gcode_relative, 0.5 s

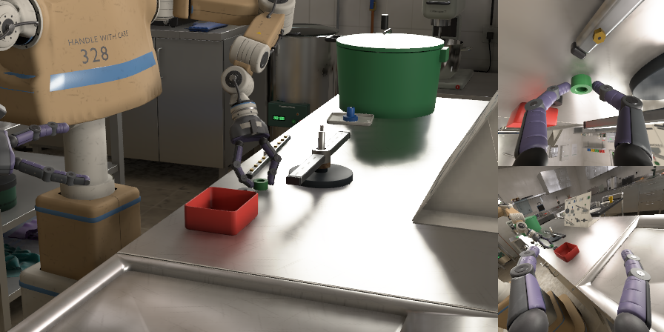R 371 -462 223, 56 82 -14, 75 -57 -34, 126, tips 0 -74 146, 0 74 147. L 397 123 17, 42 -30 -86, 60 80 0, 33, tips 0 25 146, 0 -24 146. Base. Camera 1250 -1435 585, -47 83 -29, 87 49 0

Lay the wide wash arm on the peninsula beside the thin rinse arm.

T1 G91 G1 X0.0 Y-0.3 Z-0.1
T2 G91 G1 X7.9 Y12.2 Z78.6 A0.0 B0.4 C-4.0 S66.0
T2 M100 (thumb) 0.0 14.1 0.2
T2 M100 (index) 0.0 -15.9 0.1
